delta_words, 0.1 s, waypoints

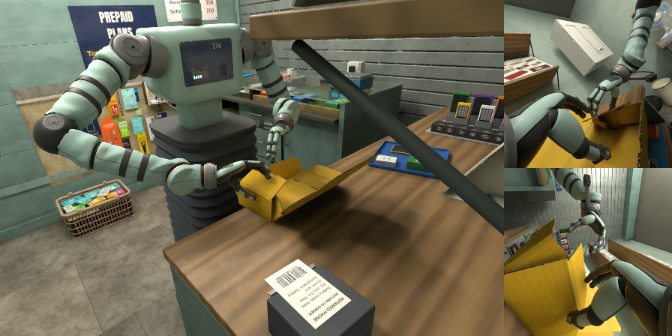R -3 371 673, 78 60 -21, 61 -63 48, 53, tips 13 6 104, 18 72 105, 3 72 105. L 36 341 788, -21 82 -53, 12 56 82, 62, tips 13 -2 104, 17 -77 105, 3 -77 105. Base. Camera 1311, -3 43 90, 100 6 0

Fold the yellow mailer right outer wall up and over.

R down 1 near 1 tipaway 0 close 1t500500500i501499500m500500500 L left 21 up 2 away 1 tipnear 4 ccw 6 tipleft 5 open 1t500500500m500500500 B499500500
